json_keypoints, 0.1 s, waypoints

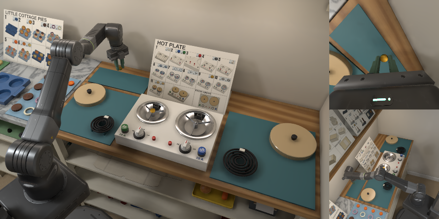R 758 271 66, 0 0 -100, 97 -22 0, 23. Base. Camera -97 -736 1019, 55 44 -71, 62 -78 -1
{"arm": {"points": [758.5, 271.6, 185.8, 737.4, 275.8, 65.8, 779.2, 266.2, 65.8]}, "base": [0.0, 0.0, 0.000]}

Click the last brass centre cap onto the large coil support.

{"arm": {"points": [750.3, 225.6, 193.4, 740.7, 228.1, 73.4, 760.2, 223.6, 73.4]}, "base": [-0.2, 0.1, 0.000]}
